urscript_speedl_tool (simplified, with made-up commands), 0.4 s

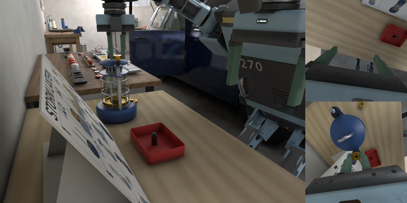R -112 111 692, 0 100 0, 98 0 21, 25. L 184 111 355, 0 100 0, -48 0 88, 110. Base. Camera 349, 0 36 93, 100 0 0

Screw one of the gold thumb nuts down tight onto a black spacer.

right: speedl(in_tool([0.002, 0.000, 0.000, 0.00, 0.00, 0.03]), a=5)
right: rq_move(162)
left: speedl(in_tool([0.000, 0.000, 0.000, 0.00, 0.00, 0.00]), a=5)
left: rq_move(0)
set_base([0.000, 0.000, 0.000])
